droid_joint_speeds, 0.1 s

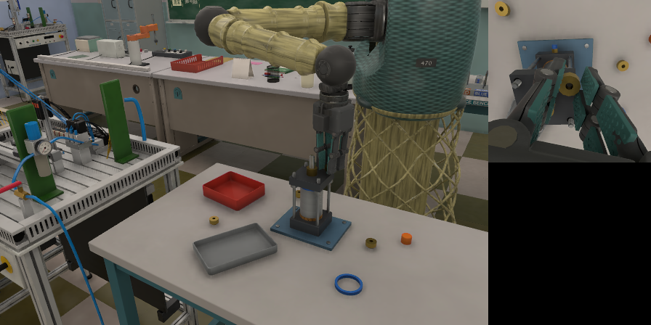R joints 98 57 78 111 -88 -84 94, 695 -283 181, 0 -1 -100, 66 75 -1, 22. Torso joints 680. Base. Camera 1600 -281 607, -88 -21 -43, -21 98 -5

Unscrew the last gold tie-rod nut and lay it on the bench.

[0.10, -0.01, -0.12, 0.00, 0.03, 0.06, -1.89, 0.91, -0.007, 0.000, 0.000, 0.00]
